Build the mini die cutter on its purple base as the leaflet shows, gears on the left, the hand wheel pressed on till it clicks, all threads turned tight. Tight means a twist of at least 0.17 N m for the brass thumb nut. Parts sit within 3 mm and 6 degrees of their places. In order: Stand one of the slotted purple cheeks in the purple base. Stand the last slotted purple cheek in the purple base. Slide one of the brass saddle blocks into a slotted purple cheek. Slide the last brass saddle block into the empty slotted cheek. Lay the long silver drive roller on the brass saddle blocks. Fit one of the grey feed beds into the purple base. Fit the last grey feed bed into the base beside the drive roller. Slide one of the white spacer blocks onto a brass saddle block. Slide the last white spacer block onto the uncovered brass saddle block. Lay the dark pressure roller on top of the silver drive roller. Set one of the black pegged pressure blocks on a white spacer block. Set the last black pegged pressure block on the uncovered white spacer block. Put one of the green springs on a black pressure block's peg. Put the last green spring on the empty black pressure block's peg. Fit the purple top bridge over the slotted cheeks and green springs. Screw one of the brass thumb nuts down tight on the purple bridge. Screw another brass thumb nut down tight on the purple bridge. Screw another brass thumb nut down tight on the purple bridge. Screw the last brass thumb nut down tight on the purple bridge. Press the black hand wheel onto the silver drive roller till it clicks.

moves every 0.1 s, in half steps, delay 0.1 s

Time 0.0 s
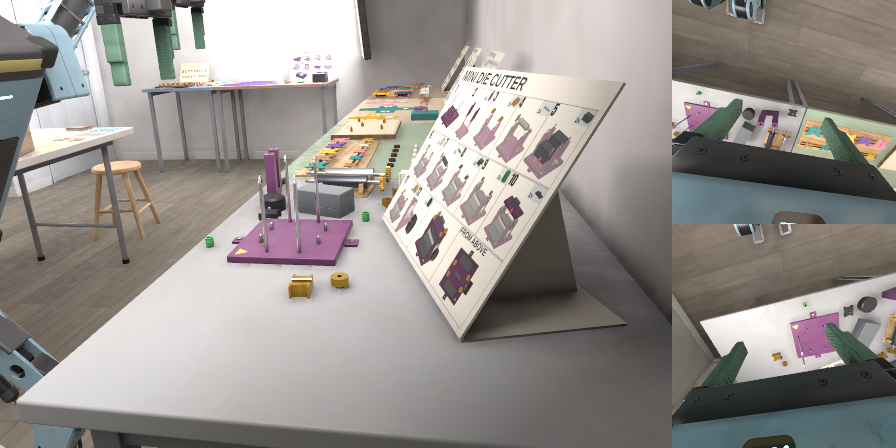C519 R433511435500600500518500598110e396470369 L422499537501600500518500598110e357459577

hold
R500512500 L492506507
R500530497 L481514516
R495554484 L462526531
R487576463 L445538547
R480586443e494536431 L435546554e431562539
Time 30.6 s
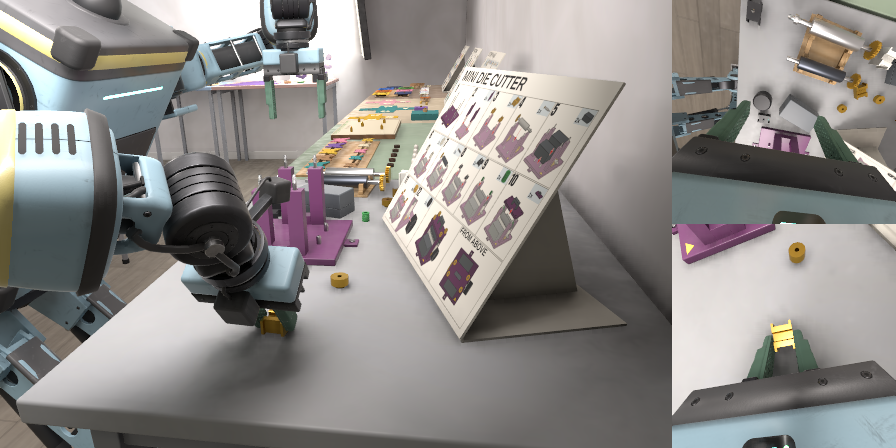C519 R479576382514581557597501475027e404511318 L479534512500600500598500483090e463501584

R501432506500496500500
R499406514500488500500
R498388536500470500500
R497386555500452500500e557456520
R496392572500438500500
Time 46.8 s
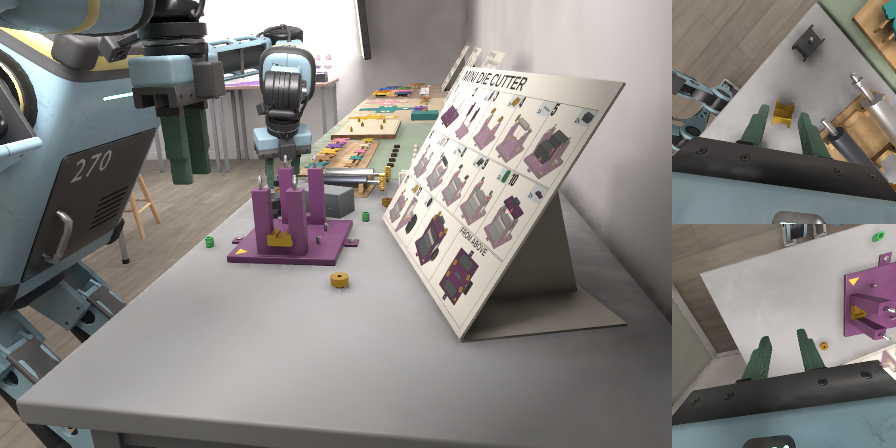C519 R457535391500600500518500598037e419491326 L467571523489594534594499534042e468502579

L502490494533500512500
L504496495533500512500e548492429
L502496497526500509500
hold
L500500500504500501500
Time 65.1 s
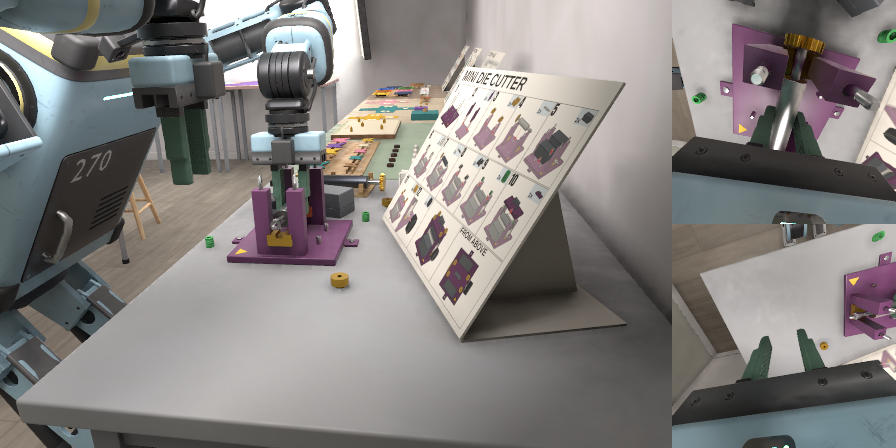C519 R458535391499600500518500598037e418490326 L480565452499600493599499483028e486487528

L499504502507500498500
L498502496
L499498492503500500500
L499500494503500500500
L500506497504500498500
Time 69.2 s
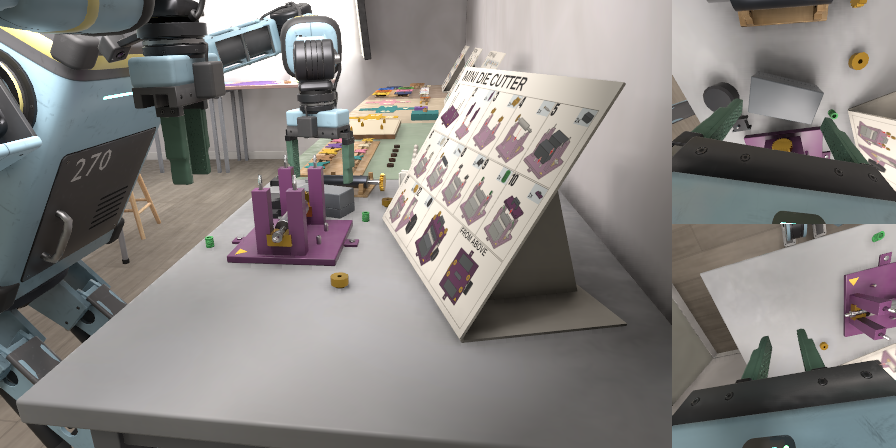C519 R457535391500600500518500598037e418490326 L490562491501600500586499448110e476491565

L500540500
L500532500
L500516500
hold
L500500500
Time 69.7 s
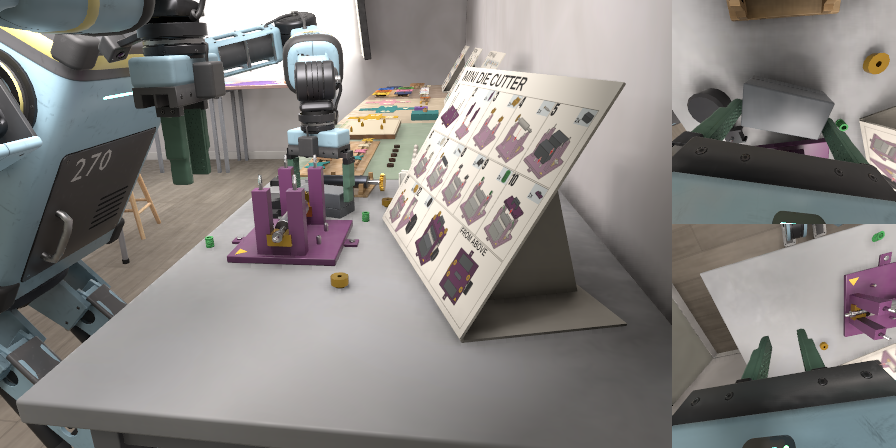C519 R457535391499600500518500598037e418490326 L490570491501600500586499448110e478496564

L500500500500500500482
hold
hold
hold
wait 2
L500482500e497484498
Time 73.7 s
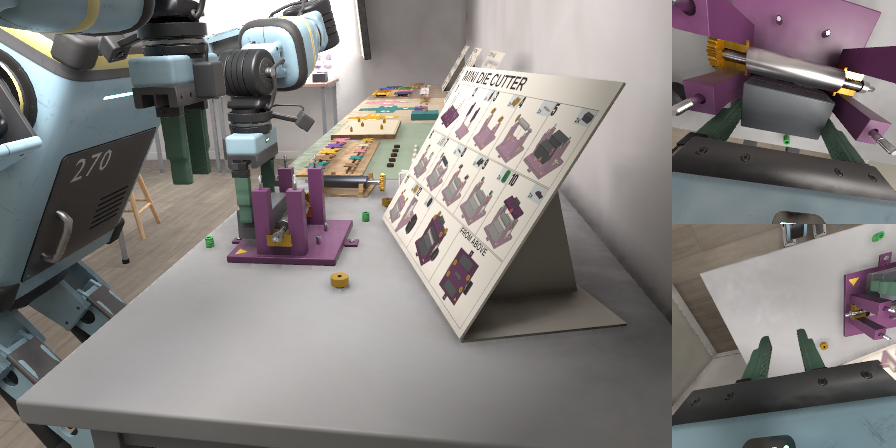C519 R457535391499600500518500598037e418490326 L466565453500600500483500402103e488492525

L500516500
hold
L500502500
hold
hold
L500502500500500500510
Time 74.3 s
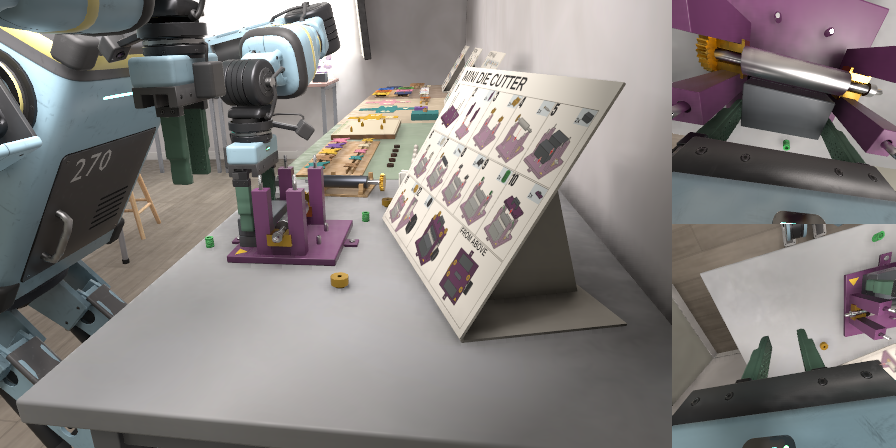C519 R457535391500600500518500598037e418490326 L466568453501600500482500402103e488494524

hold
hold
hold
L500490500
L500474500
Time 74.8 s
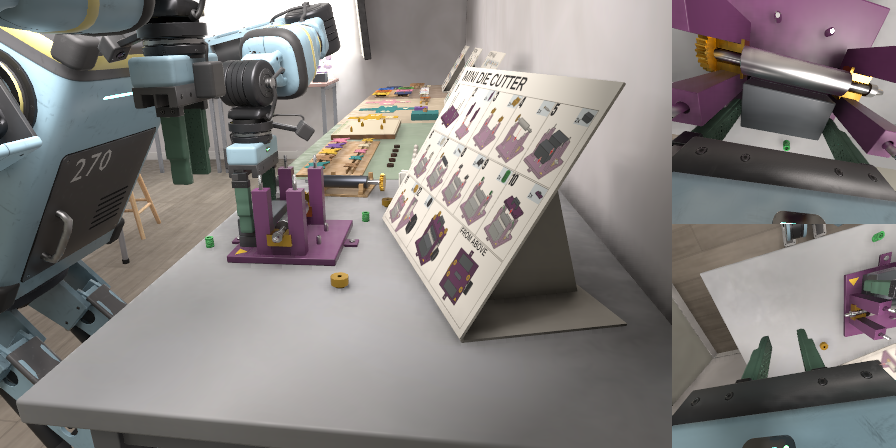C519 R457535391499600500518500598037e418490326 L466568453500600500483500402110e488494524

L500448500e492470507
L500416500e486450512
L503402502500498500500e484448515
L505412506502494501500e484454518
L522438521502484501500
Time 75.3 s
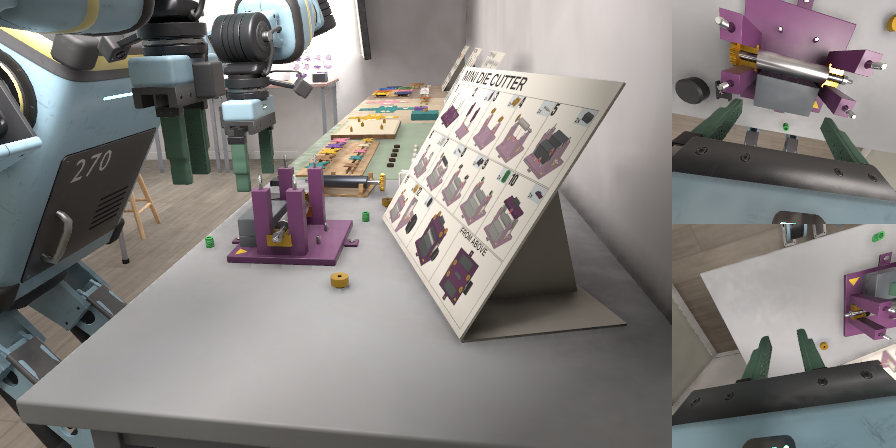C519 R457535391500600500518500598037e418490326 L466549453501600499484499401110e486485527

L543468542500468500500
L565490563500452500500
L580498580500440500500e484506585
L589502588500432500500e478506591
L589500588500432500500e475510584
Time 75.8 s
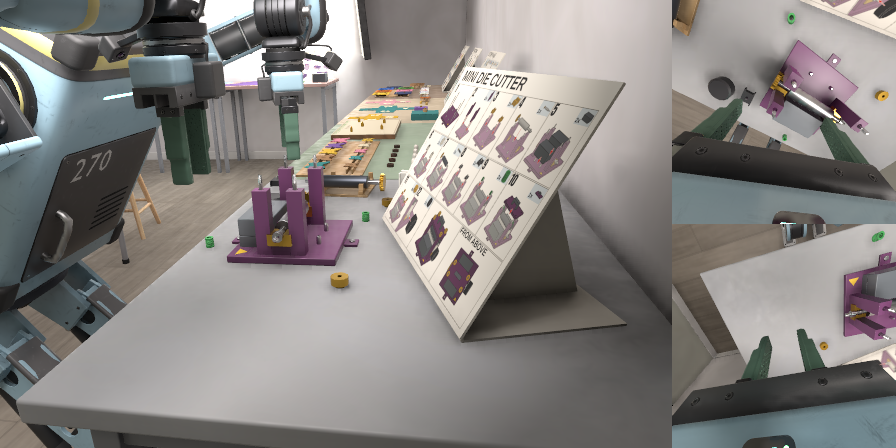C519 R458535391500600500518500598037e418490326 L481543469500600499523499403110e482482543

R500500500 L592500588500432500500e475514574
L593500589500432500500e474512565
L593500589501432498500
L590500590503432500500
L590502590502430501500
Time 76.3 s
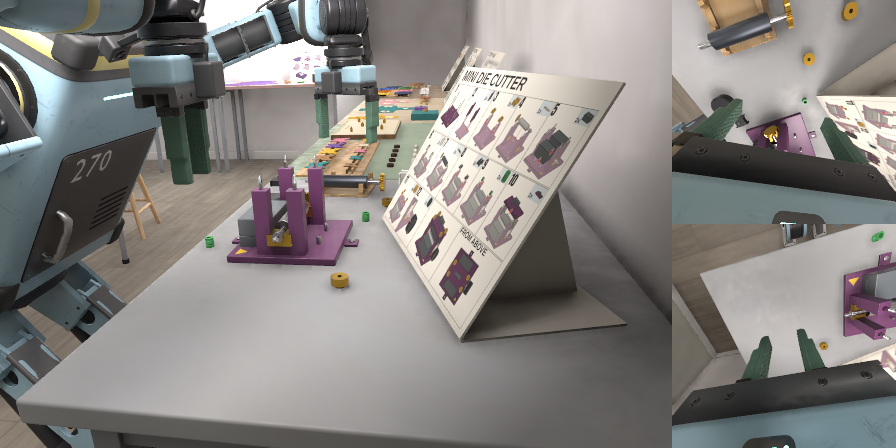C519 R457535391500600500518500598037e418490326 L506543493500600499577499436110e475485563

L592502588500432500500e487506525
L590508587501432498500
L590520587501432498500
L584546582501438498500
L574572572501446498500
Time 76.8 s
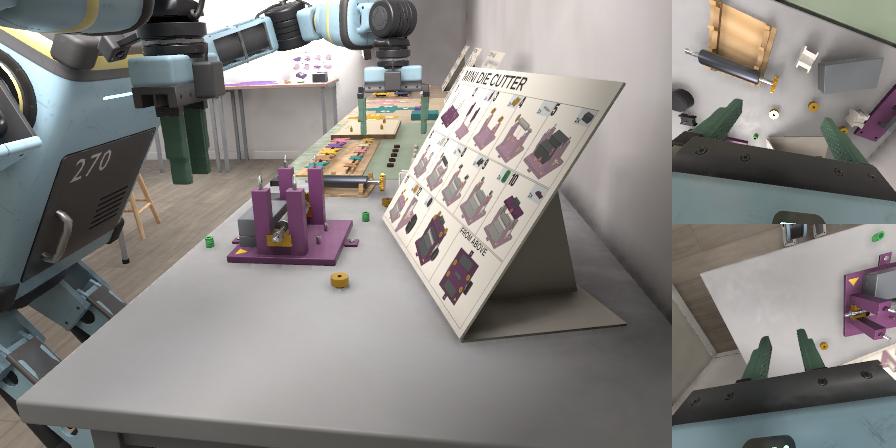C519 R457535391500600500518500598037e418490326 L530546517500600499600500495110e473489569

L553576552501460498500e512528494
L528558526501480498500
L512534507501492498500
L504516501
hold
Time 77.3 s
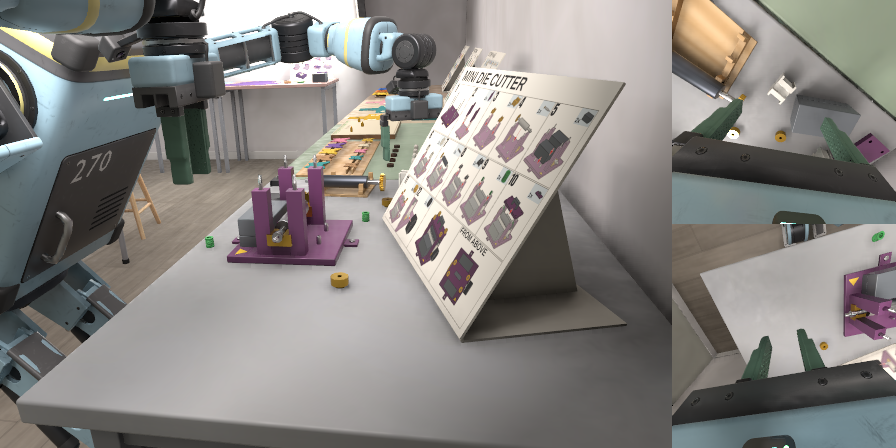C519 R457535391500600500518500598037e419491326 L540560527501600500598500520110e475496568

hold
hold
B504500500
B517500500
B532500500
B543500499
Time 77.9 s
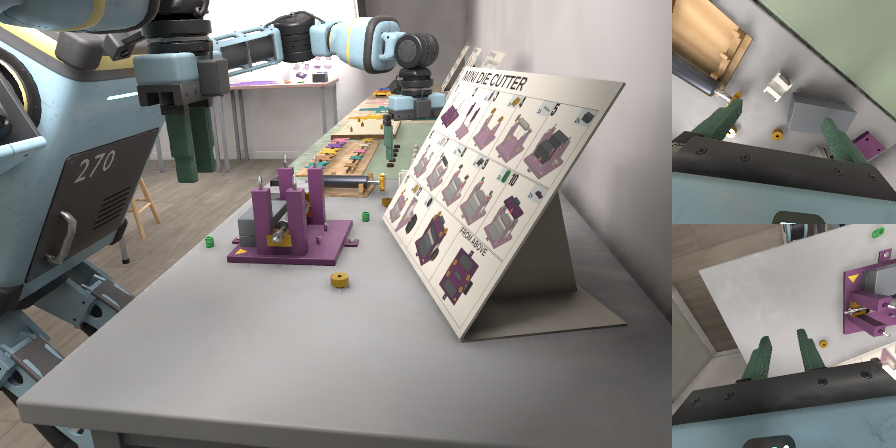C519 R461534391500600500518500598037e421491325 L543560526502600500598499520110e478496568

B544500499
B533500499
B516500500
hold
L492494501
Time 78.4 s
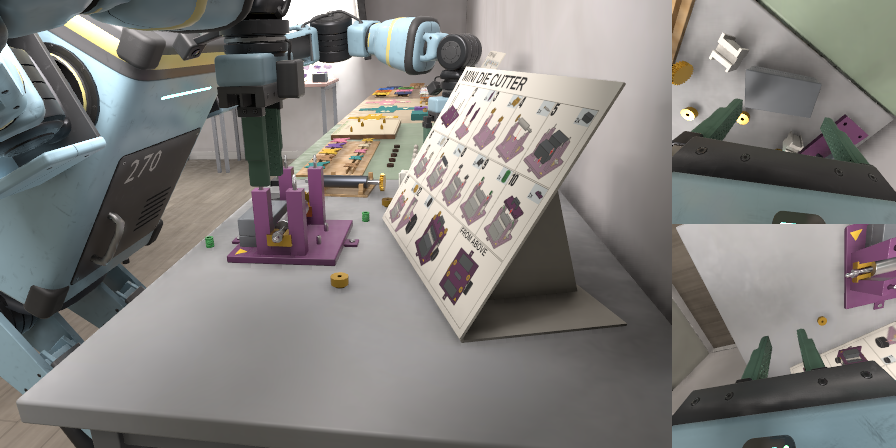C519 R479535388499600500518500598037e439491322 L561561522500600500598500520110e496496564

hold
hold
hold
hold
hold
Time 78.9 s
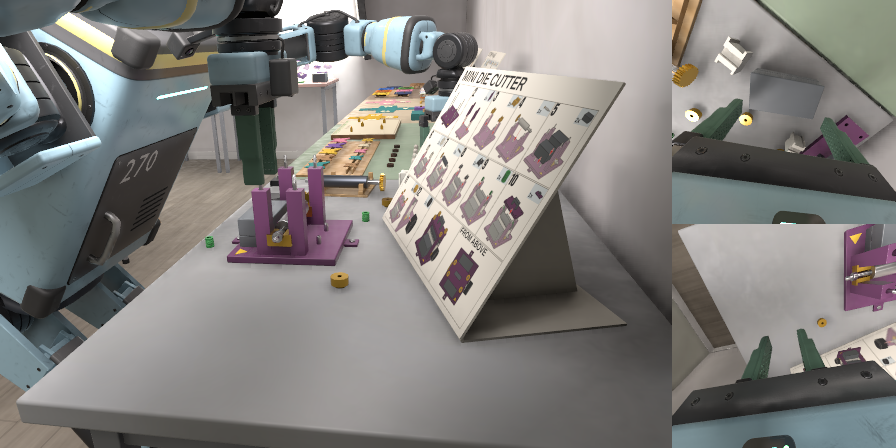C519 R477535388499600500518500598037e438491322 L560560523501600500598499520110e495496565

hold
hold
hold
hold
L497504508500496500500
L496510512500492500500
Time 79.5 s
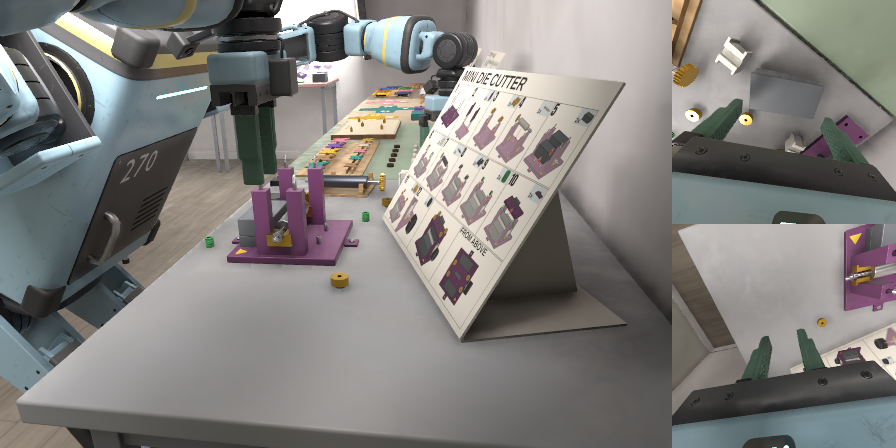C519 R477535388500600500518500598037e438491322 L560560523501600500598499520110e495496565

L497526510
L499540504
L499544502
L500536500
L500518500
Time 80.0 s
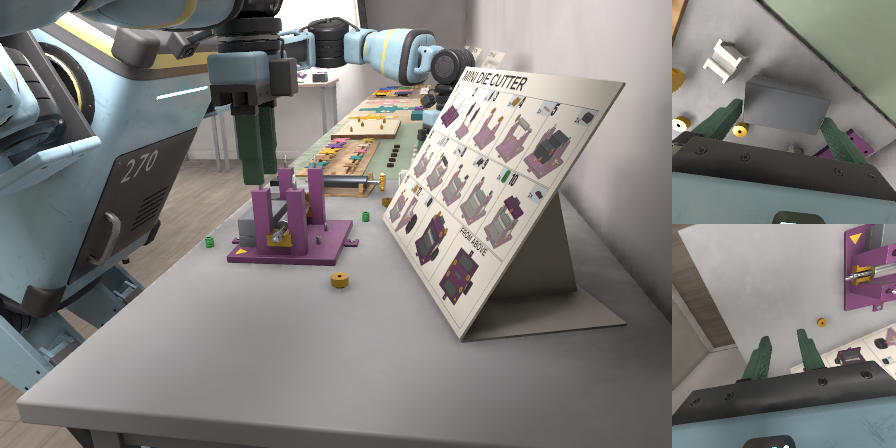C519 R477535388499600500518500598037e438491322 L559569524501600500597499523110e495500566

L500506500
hold
L500500500499500502482
hold
hold
hold
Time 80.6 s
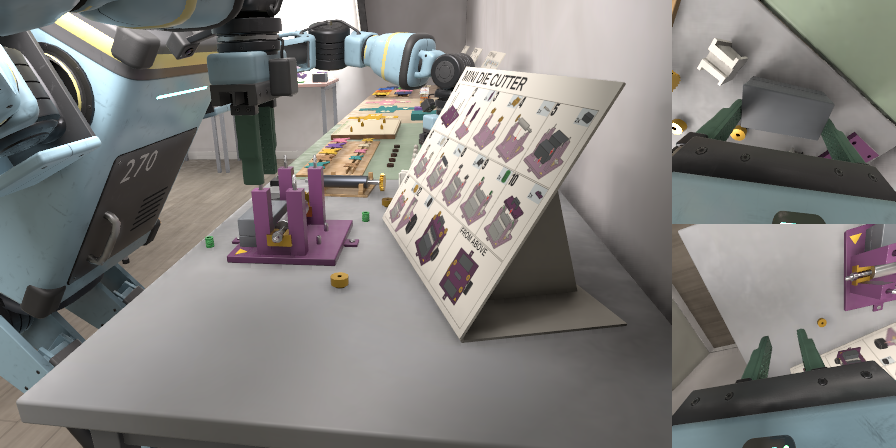C519 R477535388500600500518500598037e438491322 L559570525500600499597500523104e496501566

hold
hold
L500484500
L500462500
L500428500e493464500
L500400500
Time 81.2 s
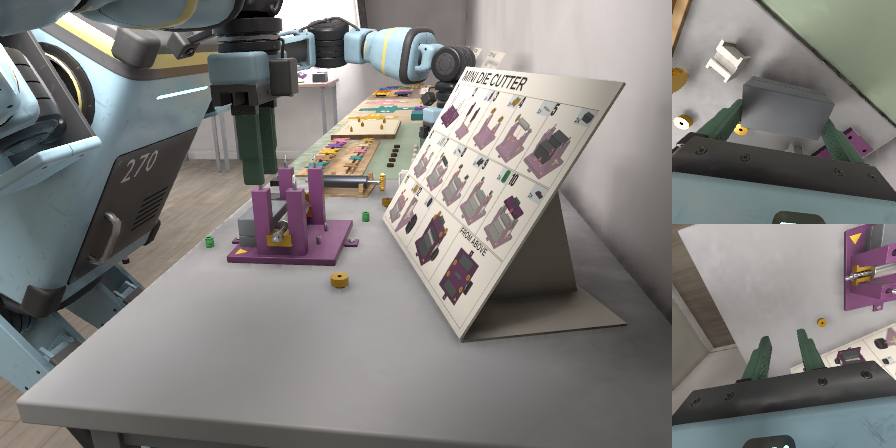C519 R477535388499600500518500598037e438491322 L559565525500600499597500523103e495500566

L500380497
L495376494502498501500
L481378478502490501500e491444486
L464386458500482500500e488442486
L443406433501472498500e488448486
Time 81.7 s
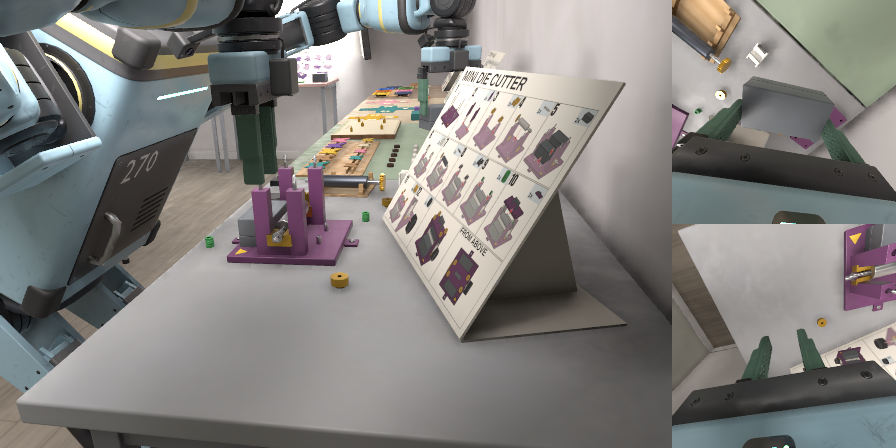C519 R477535388499600500518500598037e438491322 L556533521500600499596500528103e493487564

L426434415500462500500e489454484
L418466406502458501500
L418490406499458502500e504484481
L417500404499458502500e511492476
L417502404499458502500e515496469
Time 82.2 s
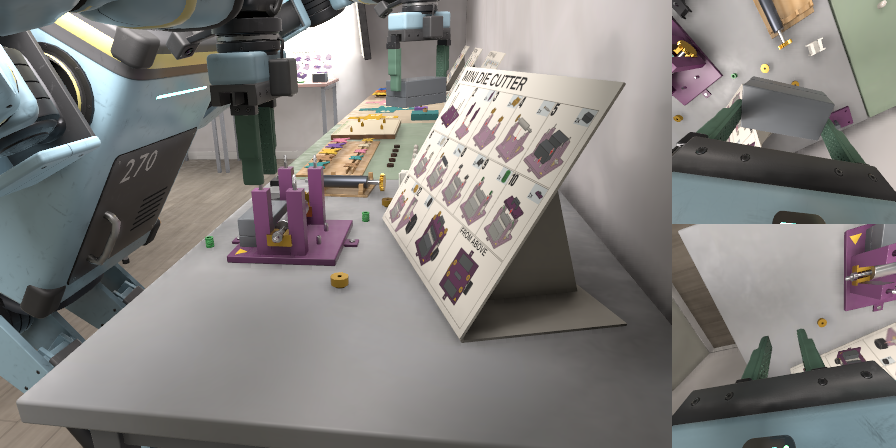C519 R477535388499600500518500598037e438491322 L536521498501600500580499559103e491477560

L417500404500458500500e520496460
L416500402500458500500
L417502404499458502500e520488443
L417504404497458500500e518486436
L417520404497458500500e524498428
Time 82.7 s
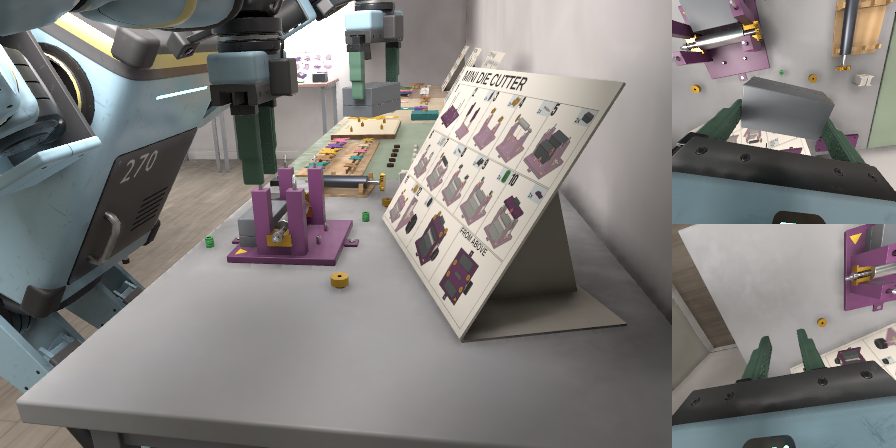C519 R477535388500600500518500598037e438491322 L514521472500600500552499586103e495474548

L419536405500458500500e524502421
L426556415499462502500e520504420
L436568428497468500500e514504428
L459572452497480500500e513512450
L479572475499490502500
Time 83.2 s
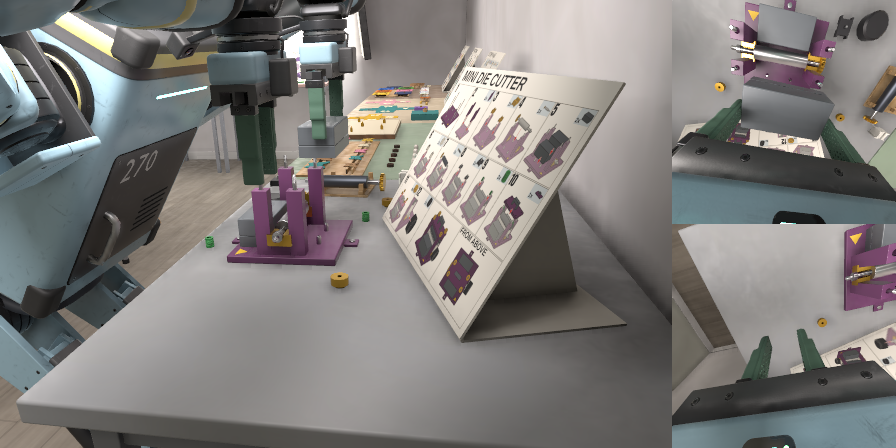C519 R477535388499600500518500598037e438490322 L495534450501600500520500598103e500473528

L492574491
L500572497
L500572500
L500570500e512528491
L500558500
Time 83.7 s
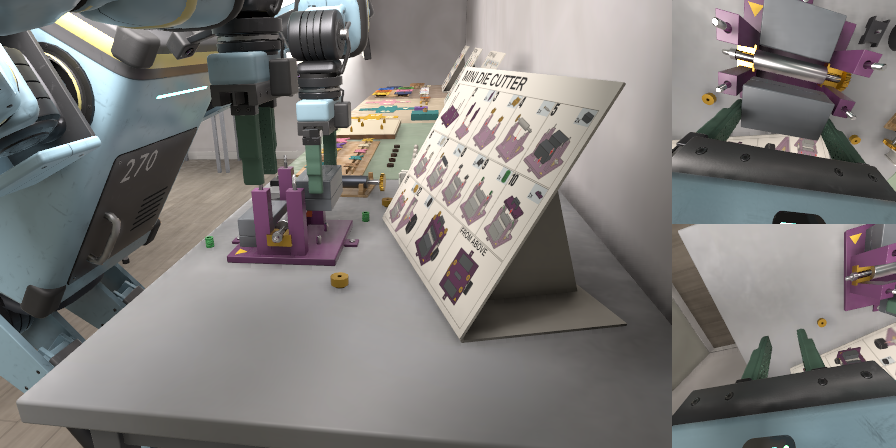C519 R477535388499600500518500598037e438490322 L493554448500600500517500598103e504481523

L500542500
L500520500
hold
L500500500
hold
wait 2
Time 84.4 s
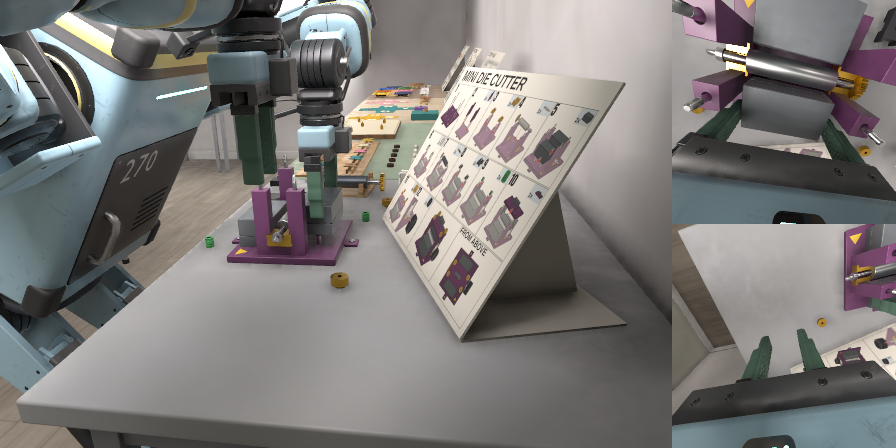C519 R477535388500600500518500598037e438491322 L493562448500600500518500598103e506485521

hold
L502508501498500499500
L503518500
L500520500
L500518500
L500518500
L500516500
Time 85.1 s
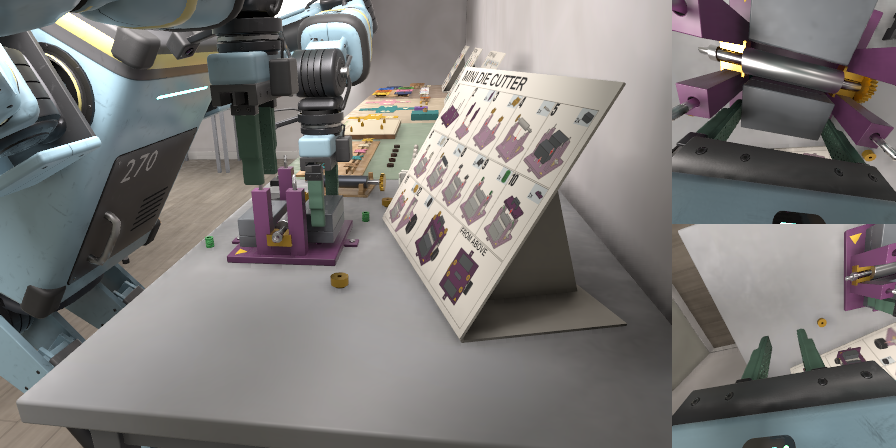C519 R477535388499600500518500598037e438491322 L494566448501600499518500598103e507487521

L500508500
L500502500
hold
hold
L500502500500498500510
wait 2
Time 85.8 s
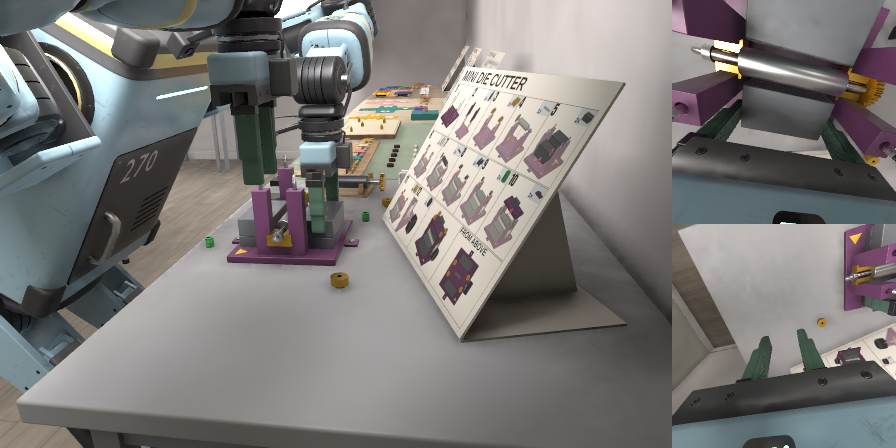C519 R477535388500600500518500598037e438491322 L494568448501600500517500599104e507489520

hold
L500490500
L500472500
L500446500e488464506
L500418500
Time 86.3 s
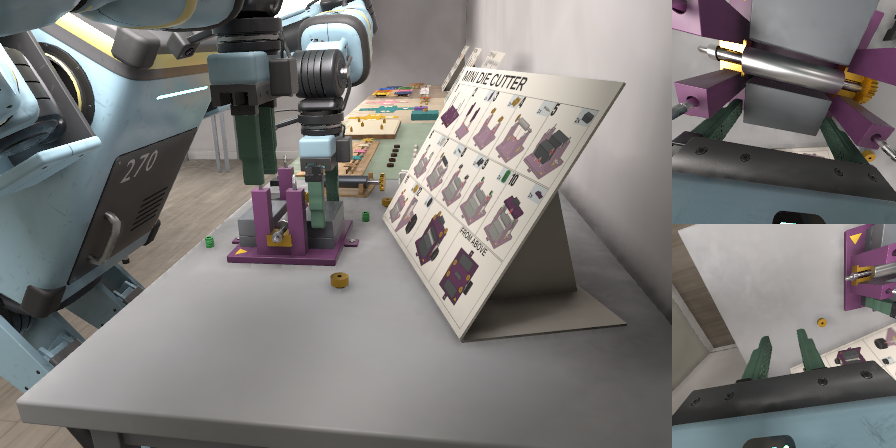C519 R477535388499600500518500598037e438491322 L494564448501600500517500599110e507488521

L500416500
L500436500
L504464511501504498488
L514486528500512497500
L527498555498522496483
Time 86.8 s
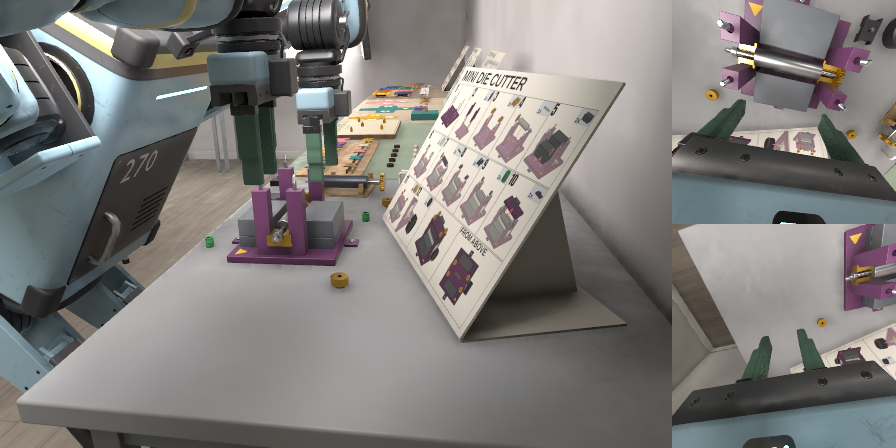C519 R477535388500600500518500598037e438491322 L494548450502600500519500598098e503479524

L542502588498532493500e489512599
L551502610497538490488e477516622
L554500615497542490500e466526629
L555500618497544490488e454534633
L555500621494546491500e441542630
